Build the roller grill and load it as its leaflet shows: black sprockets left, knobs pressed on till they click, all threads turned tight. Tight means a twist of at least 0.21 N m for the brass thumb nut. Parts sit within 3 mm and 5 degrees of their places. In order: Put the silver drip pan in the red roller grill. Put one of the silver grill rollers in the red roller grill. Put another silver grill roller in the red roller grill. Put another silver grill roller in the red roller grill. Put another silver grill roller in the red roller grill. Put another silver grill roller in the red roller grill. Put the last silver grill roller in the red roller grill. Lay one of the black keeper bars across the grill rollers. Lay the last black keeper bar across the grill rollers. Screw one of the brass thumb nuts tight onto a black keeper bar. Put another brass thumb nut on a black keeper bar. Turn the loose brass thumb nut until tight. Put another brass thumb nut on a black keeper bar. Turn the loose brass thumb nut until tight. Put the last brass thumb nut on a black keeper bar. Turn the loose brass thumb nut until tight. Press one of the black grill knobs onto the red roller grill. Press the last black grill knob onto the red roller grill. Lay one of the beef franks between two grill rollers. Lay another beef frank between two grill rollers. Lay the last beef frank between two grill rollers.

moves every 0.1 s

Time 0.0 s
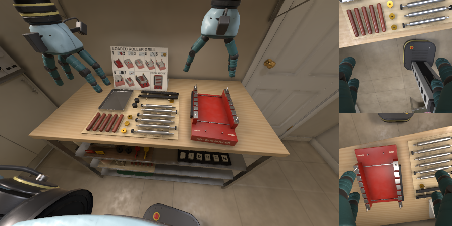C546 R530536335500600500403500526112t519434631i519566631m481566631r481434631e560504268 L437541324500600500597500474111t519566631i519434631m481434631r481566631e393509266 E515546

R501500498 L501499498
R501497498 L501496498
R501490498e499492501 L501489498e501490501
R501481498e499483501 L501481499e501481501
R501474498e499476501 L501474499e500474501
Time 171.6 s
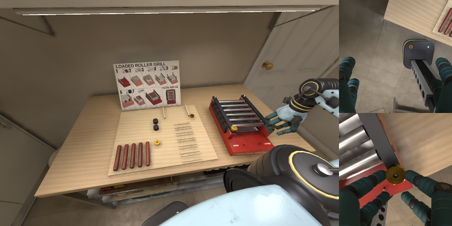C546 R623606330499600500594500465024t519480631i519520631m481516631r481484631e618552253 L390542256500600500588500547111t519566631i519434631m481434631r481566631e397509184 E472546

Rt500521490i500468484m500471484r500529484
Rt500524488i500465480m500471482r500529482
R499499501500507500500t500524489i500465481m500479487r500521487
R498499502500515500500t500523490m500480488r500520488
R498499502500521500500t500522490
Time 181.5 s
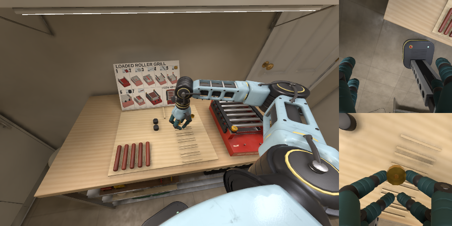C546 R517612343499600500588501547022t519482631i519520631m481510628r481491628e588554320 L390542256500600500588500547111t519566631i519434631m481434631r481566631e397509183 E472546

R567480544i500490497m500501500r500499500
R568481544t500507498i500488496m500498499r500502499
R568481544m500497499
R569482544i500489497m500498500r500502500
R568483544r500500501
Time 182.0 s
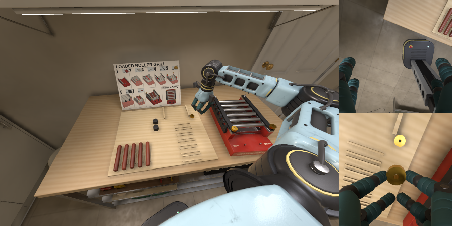C546 R545604362499600500588501547022t519483631i519520631m481509628r481492628e600552309 L390541256500600500588500547111t519566631i519434631m481434631r481566631e397509183 E472546

R568484544t500506498i500490497m500501501
R567484543i500491497r500498500
R566484542t500505499m500503501r500498501
R558486537t500504499i500492498m500503501r500497501
R547489529i500493498
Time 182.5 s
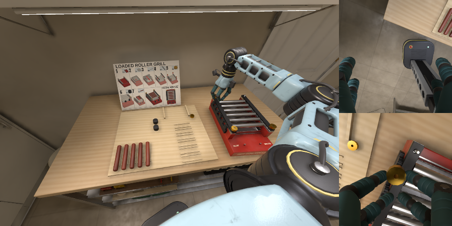C546 R572598380499600499588501547022t519482631i519520631m481511629r481489629e600552309 L390541256500600500588500547111t519566631i519434631m481434631r481566631e397509183 E472546

R531493519m500502500
R516496509m500502500r500498500
R506498503
Rm500500501r500500499
Rt500506498i500491497m500498499r500502499
Rt500507498i500490497m500496499r500504499
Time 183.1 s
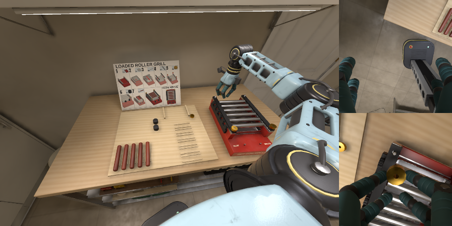C546 R578597384500600500588500547022t519482631i519520631m481513629r481488629e599551310 L390541256500600500588500547111t519566631i519434631m481434631r481566631e397509183 E472546

hold
hold
R500498498t500506498m500499500r500500501
R499498498t500505498i500491497m500501500r500498500
Rt500504499i500492498m500503501r500497501
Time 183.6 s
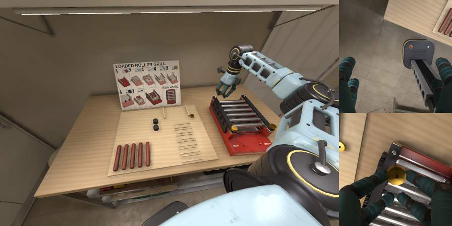C546 R578597384500600500588500547022t519483631i519520631m481510628r481490629e599551310 L390541256500600500588500547111t519566631i519434631m481434631r481566631e397509183 E472546

Ri500493498r500497501
R500499499
Rt500505498i500492498r500499500
R499499500
R495502506
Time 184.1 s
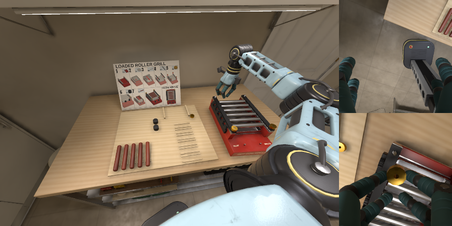C546 R578597384500600500588500547022t519483631i519520631m481512629r481488629e599551310 L390541256500600500588500547111t519566631i519434631m481434631r481566631e397509183 E472546

R491506513i500491497m500499499r500501499e487498512 Le500499501
R490512514t500506498i500489497m500497499r500503499
R493515511t500507498i500488496m500496499r500504499
R497516505t500508498i500487496m500496499r500504499
R499513501
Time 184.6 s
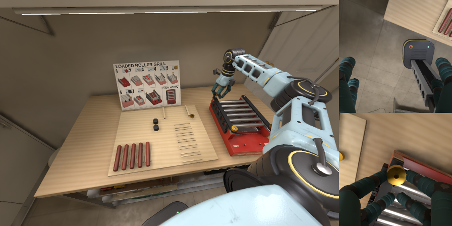C546 R575603389500600500588500547021t519483631i519520631m481509628r481492628e594552314 L390542256500600500588500547111t519566631i519434631m481434631r481566631e397509183 E472546

Rt500507498i500488497m500499500r500501500
R500503498t500506498i500490497m500502500r500498500
Rt500504498i500492497m500504501r500496501
Rt500503499i500494498m500505502r500495502
Rm500505502
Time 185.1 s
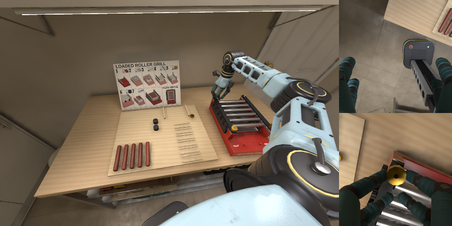C546 R575604389500600500588500547022t519482631i519520631m481512629r481489629e594552314 L390542256500600500588500547111t519566631i519434631m481434631r481566631e397509183 E472546

Rt500506498i500491497m500499500r500501500
Rt500507497i500489496m500496498r500504498
R500502499t500508497i500488496
R500504499t500508498
R500504499t500509498i500486496m500496499r500504499
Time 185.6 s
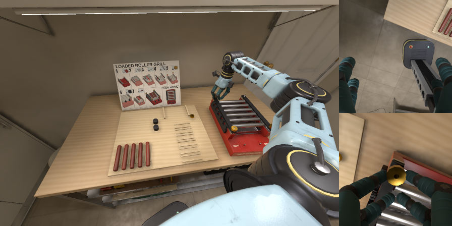C546 R575605389500600500588500547021t519482631i519520631m481509628r481492627e594552315 L390542256500600500588500547111t519566631i519434631m481434631r481566631e397509183 E472546

R500502499i500485495
Ri500486495
Rt500508497i500489496m500501500r500499500
Rt500506498i500491498m500503501r500497501
R500500499t500504499i500494499
Rt500502499i500498499m500500501r500500501
Rt500499500i500501500m500499500r500501500
Rt500497500i500503500m500501500r500499500
Rt500496500i500504499m500503499r500497499
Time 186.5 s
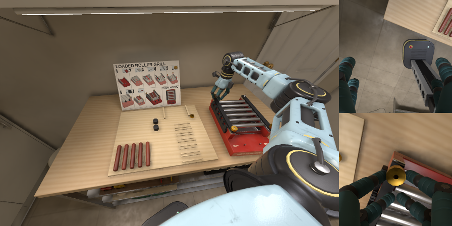C546 R575606389500600500588500547025t518481631i519521631m481509629r481492628e594553315 L390542256500600500588500547111t519566631i519434631m481434631r481566631e397509183 E472546

Ri500503500
Rt500499500i500500499m500506501r500493501
Ri500498500m500508502r500492502
R502499499i500498500m500508503r500491503
R510498504m500507502
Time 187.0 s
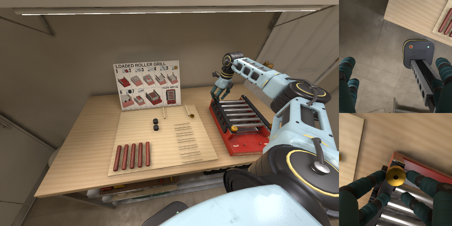C546 R575606389500600500588500547028t518478631i519522631m481517630r481483629e594553314 L390542256500600500588500547111t519566631i519434631m481434631r481566631e397509183 E472546

R517498509r500495501
R511498515r500497501
R500499516
R482500506501501500500t500512498
R470500492t500513497
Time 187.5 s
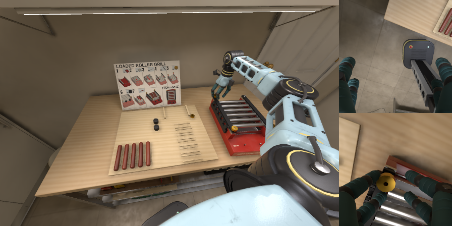C546 R577605394500600500588500547032t518474632i519522631m481521631r481478631e590553318 L390542256500600500588500547111t519566631i519434631m481434631r481566631e398509183 E472546

R475500479t500510498
R490498474t500501500
R504498474t500497501
R513499475
R524499488i500485498
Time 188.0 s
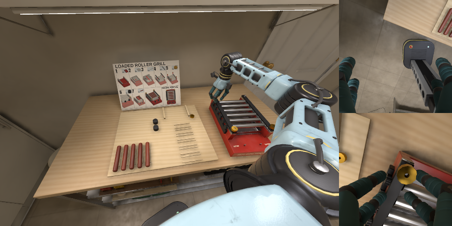C546 R572606385500600501589499546038t518479631i519533633m481521631r481478631e597553311 L390541256500600500588500547111t519566631i519434631m481434631r481566631e397509182 E472546

R533498506i500484497
R525499520i500491498
R509501524i500499500m500501500
R495500524i500502501
R486500523t501506499i500503501
